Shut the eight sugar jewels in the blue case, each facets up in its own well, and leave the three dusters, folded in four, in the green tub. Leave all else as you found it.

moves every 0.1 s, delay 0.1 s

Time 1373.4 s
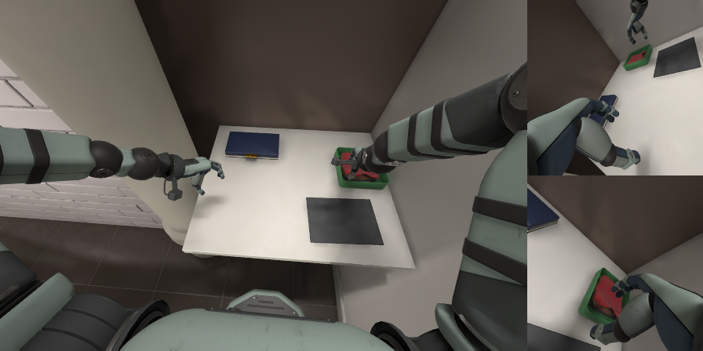C554 R569628349502600505534494594060t513503604i520576605m505575605r492534555e562522285 L460626332519598495435509424060t513497604i520424606m505425605r492466556e398533279 E505554

R469491479501497500500
R470491479501496500500
R474492481501497499500
R479493485501498500500
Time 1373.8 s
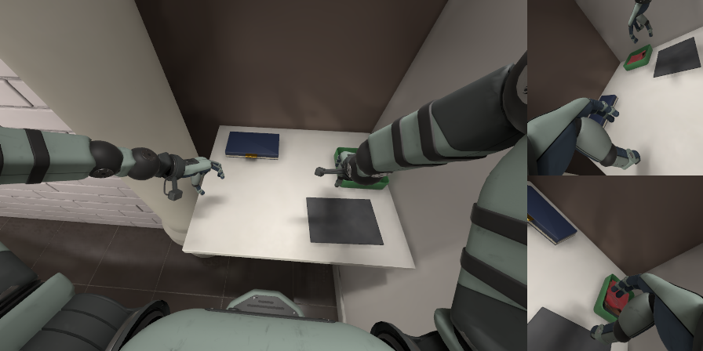C554 R555624340502600507529492595060t513503604i520576605m505575605r492534555e553517280 L460626332519598495435509424060t513497604i520424606m505425605r492466556e398533279 E505554

R484495489500498500500
R490497492500498500500
R495498495
hold
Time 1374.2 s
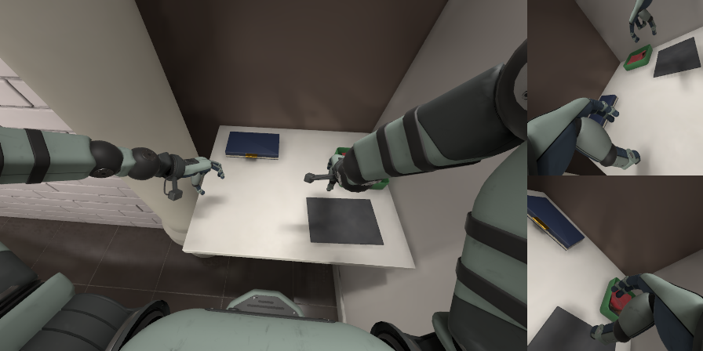C554 R549622336502600508526492596060t513503604i520576605m505575605r492534555e547514276 L460626332519598495435509424060t513497604i520424606m505425605r492466556e398533279 E505554

hold
hold
hold
hold
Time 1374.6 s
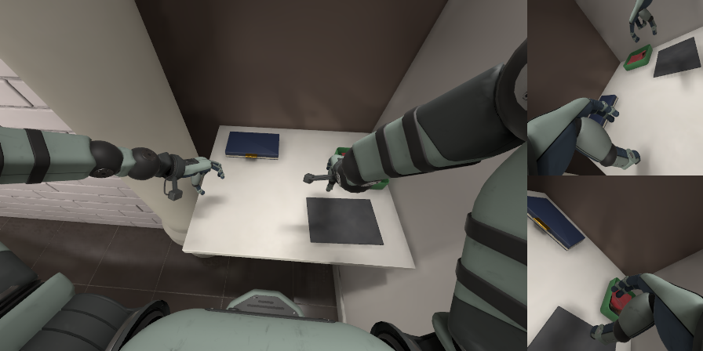C554 R548622336502600508526492596060t513503604i520576605m505575605r492534555e547514276 L460626332519598495435509424060t513497604i520424606m505425605r492466556e398533279 E505554

hold
hold
hold
